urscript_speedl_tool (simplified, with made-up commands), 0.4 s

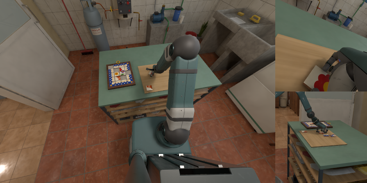R 141 710 625, -22 97 7, 29 0 96, 29, tips 17 17 109, 16 77 109, 6 45 62. Base. Camera 723, 0 87 50, 100 0 0

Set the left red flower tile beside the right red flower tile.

speedl(in_tool([0.001, 0.000, -0.009, 0.00, 0.00, 0.00]), a=5)
rq_move(178)
set_thumb([0.004, -0.036, 0.010])
set_index([-0.003, 0.032, 0.010])
set_middle([0.000, 0.000, 0.000])
set_base([0.000, 0.000, 0.000])
